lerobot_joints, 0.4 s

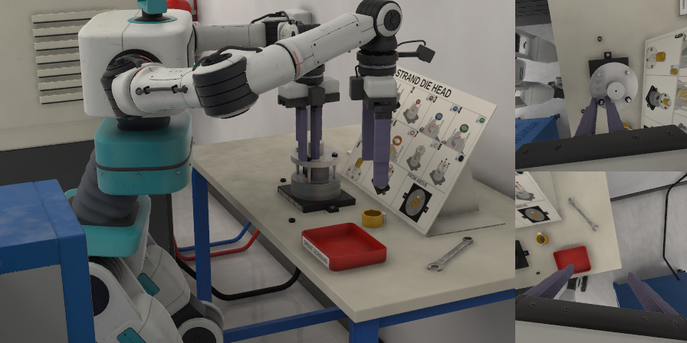R joints 109 57 -92 89 -80 104 -146, 479 -345 225, 0 0 -100, 0 -100 0, 128. L joints 88 23 -82 107 90 -98 -162, 394 49 122, 0 0 -100, 91 41 0, 19. Torso joints 284. Base. Camera 255 -1767 706, 1 95 -32, 100 -2 -2
{"right_j1.pos": 108.8, "right_j2.pos": 56.9, "right_j3.pos": -91.9, "right_j4.pos": 89.4, "right_j5.pos": -79.7, "right_j6.pos": 103.9, "right_j7.pos": -146.3, "right_grip.pos": 100, "left_j1.pos": 88.0, "left_j2.pos": 22.8, "left_j3.pos": -81.9, "left_j4.pos": 107.0, "left_j5.pos": 90.3, "left_j6.pos": -97.5, "left_j7.pos": -162.0, "left_grip.pos": 15, "t1.pos": 284.0, "forward.pos": 0.0, "left.pos": 0.0, "turn_left.pos": 0.0}

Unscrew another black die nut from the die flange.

{"right_j1.pos": 108.8, "right_j2.pos": 56.8, "right_j3.pos": -91.9, "right_j4.pos": 89.4, "right_j5.pos": -79.7, "right_j6.pos": 103.9, "right_j7.pos": -146.3, "right_grip.pos": 100, "left_j1.pos": 87.8, "left_j2.pos": 23.2, "left_j3.pos": -81.7, "left_j4.pos": 107.1, "left_j5.pos": 90.3, "left_j6.pos": -97.3, "left_j7.pos": -160.2, "left_grip.pos": 0, "t1.pos": 284.0, "forward.pos": -0.3, "left.pos": 0.0, "turn_left.pos": 0.0}
